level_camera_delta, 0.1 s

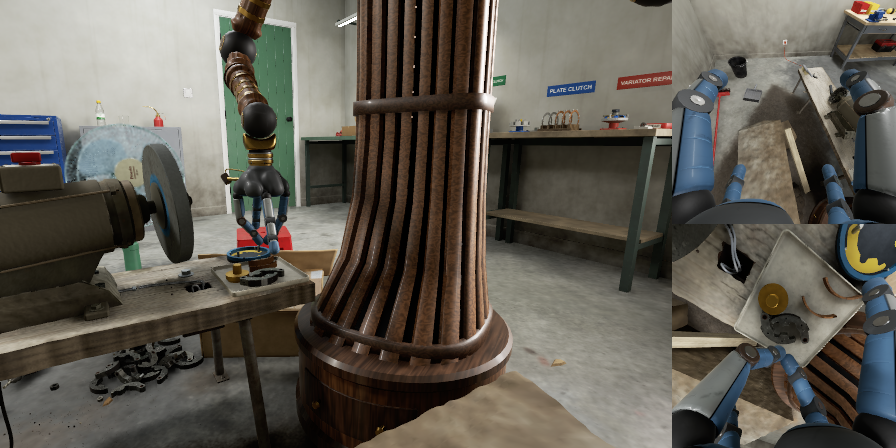R -180 233 906, 0 100 -1, 94 1 35, 0, tips 0 -10 178, 132 0 168, 0 6 178, -134 0 167. L 2 -377 351, -83 50 -26, -56 -66 50, 195, tips 0 110 179, 110 0 179, 0 -110 179, -110 0 179. Base. Camera 348, 0 21 98, 100 1 0

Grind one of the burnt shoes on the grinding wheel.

R498505499500500500548t500464504i510500493m500537504r495500496 L500500500 B500500500
